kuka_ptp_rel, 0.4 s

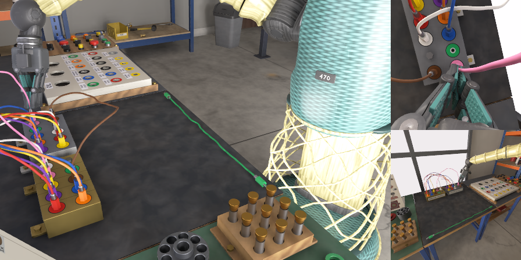R joints 137 56 24 83 -47 -53 -39, 826 -565 106, 28 23 -93, 64 -77 0, 3. Torso joints 475. Base. Camera 1173 352 531, -64 -57 -51, -67 75 0

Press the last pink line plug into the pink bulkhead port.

PTP_REL {A1 -0.53, A2 0.06, A3 -0.08, A4 0.07, A5 -0.01, A6 0.59, A7 -0.16}
GRIP(0.0)
